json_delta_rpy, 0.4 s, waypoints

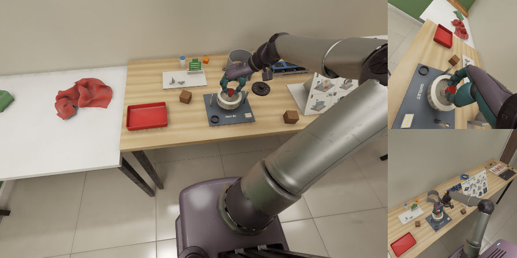R 500 -76 103, 0 0 -100, 32 95 0, 18, tips 15 31 124, 23 62 125, 7 66 125, -10 43 56, -22 42 51. Base. Camera 9 144 646, 51 -6 -86, -13 -99 0

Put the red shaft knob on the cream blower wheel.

{"arm": {"position": {"x": -0.3, "y": 2.7, "z": -13.2}, "rotation": {"roll": 0.0, "pitch": -0.4, "yaw": 0.0}, "grip": 0.03, "thumb": {"thumb_x": -1.2, "thumb_y": 8.0, "thumb_z": -2.0}, "index": {"index_x": 0.0, "index_y": -1.0, "index_z": 0.0}, "middle": {"middle_x": -0.4, "middle_y": -6.2, "middle_z": -1.6}, "ring": {"ring_x": -0.1, "ring_y": 0.1, "ring_z": -0.6}, "little": {"little_x": 0.5, "little_y": -0.2, "little_z": -0.5}}, "base": {"forward": 0.2, "left": -0.2, "turn_left": 0.0}}
